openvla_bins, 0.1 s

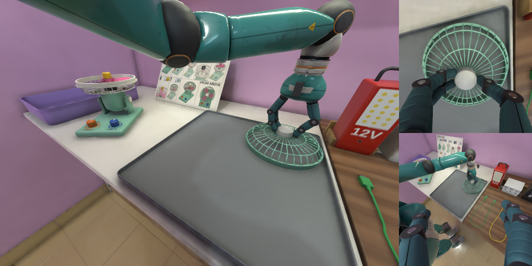R 275 -97 -161, -16 18 97, 99 3 16, 126, tips 0 -75 146, 12 74 147, -12 74 147. L 252 -14 387, 1 85 53, 68 39 -62, 35, tips 0 28 146, 12 -23 147, -12 -25 147. Base. Head 46 32. Camera 258, 0 -85 -53

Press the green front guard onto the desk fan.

128 128 128 128 128 128 255 128 128 128 128 128 128 128 128 128 128 125 126 128 128 128 35 128 124 126 128 131 127 128 131 127 128 128 128 128 128
